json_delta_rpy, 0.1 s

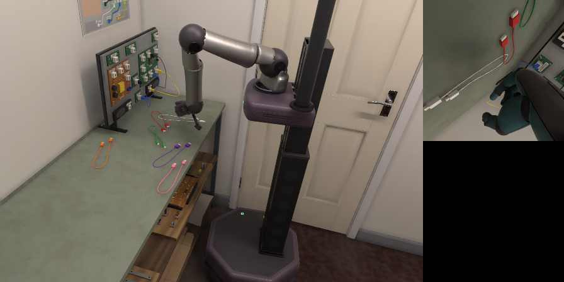R 436 -174 935, -15 -95 -29, 90 -1 -44, 13, tips 15 27 124, 15 67 126, 6 43 74, -10 40 66, -21 39 59. Base. Camera 144 1252 1667, 9 -84 -53, -99 -15 7

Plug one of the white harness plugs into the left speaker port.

{"arm": {"position": {"x": -4.4, "y": -1.1, "z": -0.3}, "rotation": {"roll": 0.8, "pitch": -2.1, "yaw": -3.2}}}
